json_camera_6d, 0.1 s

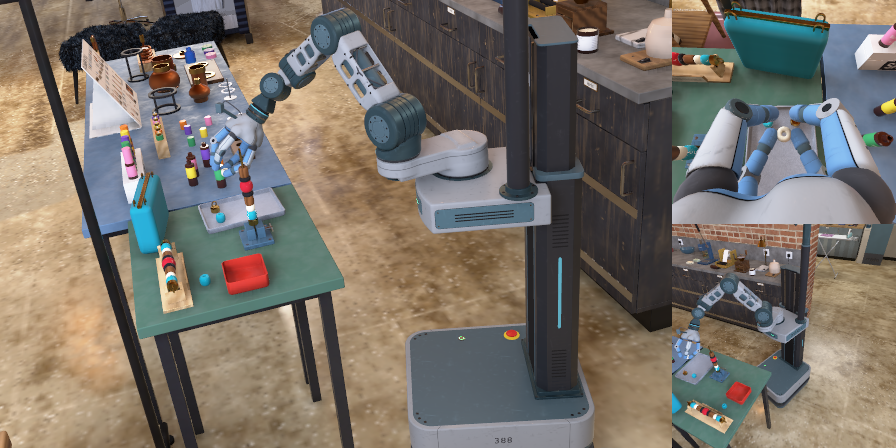R -313 -159 2197, -58 79 18, 33 2 95, 29, tips 0 -23 157, 23 0 157, 0 25 158, -25 0 158. Base. Camera 1013, -12 -87 -47
{"arm": {"position": [-0.313, -0.159, 2.197], "rotation": [-0.746, -0.609, 0.269, 0.326, 0.018, 0.945], "gripper": 0.029, "thumb": [0.000, -0.023, 0.157], "index": [0.023, 0.000, 0.157], "middle": [0.000, 0.025, 0.158], "ring": [-0.025, 0.000, 0.158]}, "base": [0.000, 0.000, 0.000]}

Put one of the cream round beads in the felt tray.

{"arm": {"position": [-0.315, -0.125, 2.235], "rotation": [-0.749, -0.611, 0.258, 0.316, 0.013, 0.949], "gripper": 0.014, "thumb": [0.000, -0.023, 0.157], "index": [0.023, 0.000, 0.157], "middle": [0.000, 0.010, 0.152], "ring": [-0.011, 0.000, 0.152]}, "base": [0.000, 0.000, 0.000]}
